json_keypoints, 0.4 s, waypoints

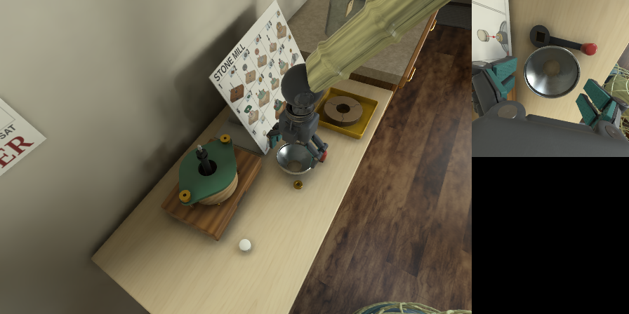R 693 -213 82, -1 0 -100, -100 1 1, 112. Camera 526 183 675, 41 -41 -82, -80 -58 -12
{"arm": {"points": [693.6, -212.6, 201.8, 758.6, -213.7, 81.4, 627.0, -212.0, 82.3]}}

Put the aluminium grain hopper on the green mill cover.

{"arm": {"points": [690.8, -213.6, 164.6, 756.4, -215.8, 44.5, 624.4, -213.2, 44.8]}}
